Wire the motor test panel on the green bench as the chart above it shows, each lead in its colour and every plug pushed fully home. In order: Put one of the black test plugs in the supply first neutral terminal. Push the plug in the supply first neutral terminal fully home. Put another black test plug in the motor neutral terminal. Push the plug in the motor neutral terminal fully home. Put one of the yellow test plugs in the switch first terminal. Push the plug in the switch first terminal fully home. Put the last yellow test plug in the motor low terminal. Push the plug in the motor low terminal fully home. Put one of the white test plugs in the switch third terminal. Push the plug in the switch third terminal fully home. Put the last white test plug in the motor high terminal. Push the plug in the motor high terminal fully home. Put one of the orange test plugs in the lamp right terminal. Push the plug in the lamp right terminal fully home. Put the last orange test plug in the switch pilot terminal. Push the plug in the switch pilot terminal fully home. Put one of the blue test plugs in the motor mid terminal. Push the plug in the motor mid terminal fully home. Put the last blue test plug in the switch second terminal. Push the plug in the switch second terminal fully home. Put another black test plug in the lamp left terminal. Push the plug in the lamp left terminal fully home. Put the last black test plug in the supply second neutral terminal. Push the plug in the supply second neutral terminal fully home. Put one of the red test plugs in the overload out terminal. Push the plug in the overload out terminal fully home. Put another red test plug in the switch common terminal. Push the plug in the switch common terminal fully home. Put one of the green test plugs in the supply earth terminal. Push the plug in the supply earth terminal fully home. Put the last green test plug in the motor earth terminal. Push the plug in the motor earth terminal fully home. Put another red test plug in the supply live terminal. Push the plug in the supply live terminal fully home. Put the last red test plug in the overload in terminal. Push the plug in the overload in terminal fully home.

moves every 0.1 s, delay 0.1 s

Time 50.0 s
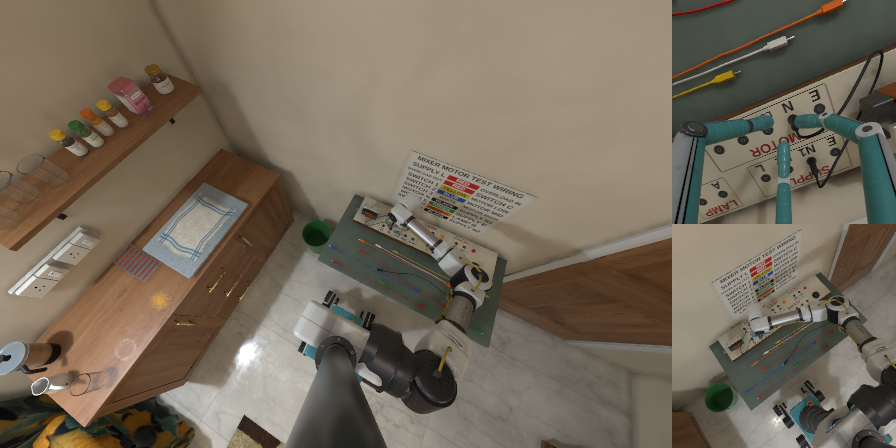C565 R579779371499600507488493599027t500480699i518510699m483510699e613693284

R501484458504536518500i499500500
R501490462503539520500
R501495465501539522500e524511441
R501499467499539523500e520510442
R501501469498539525500e516508443
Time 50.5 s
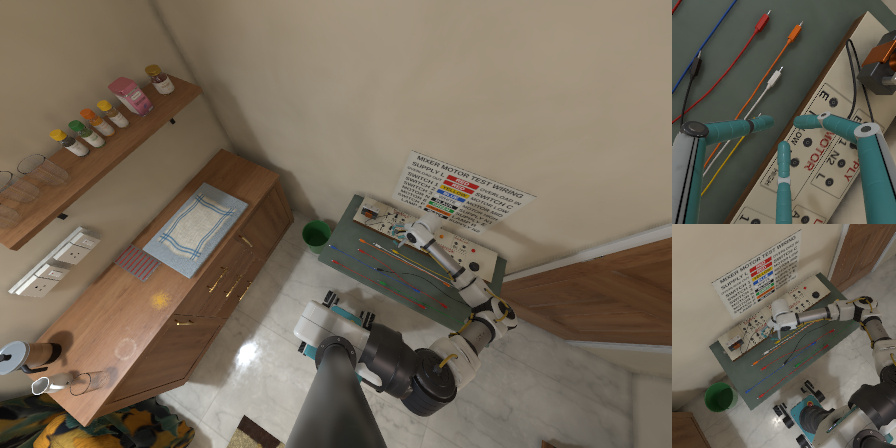C565 R578773355478596519545492589026t500481699i517510699m483510699e627698259

R501504471496539526500
R502505471494538527500
R502508472492536528500
R502510472491535528500
R502514473490533529500
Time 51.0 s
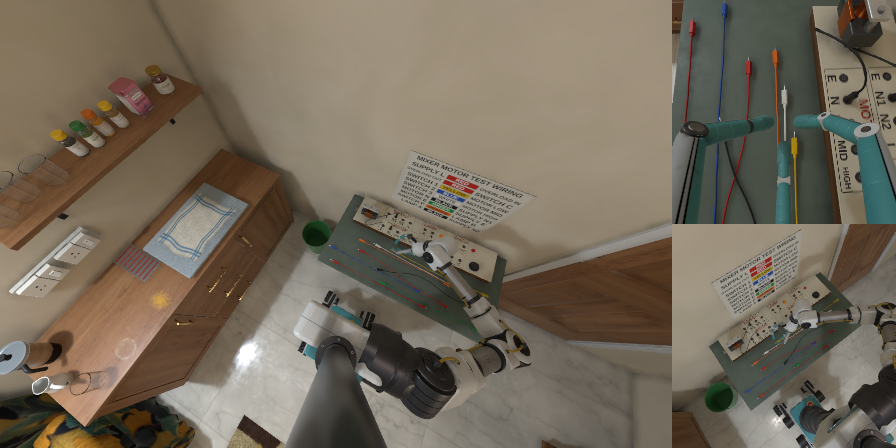C565 R578775343456584532584526548026t500481699i517510699m483510699e632701235

R503518473488532530500
R505525476487530531500
R507531481486528531500
R511537493486525529500
R514540507486521526500
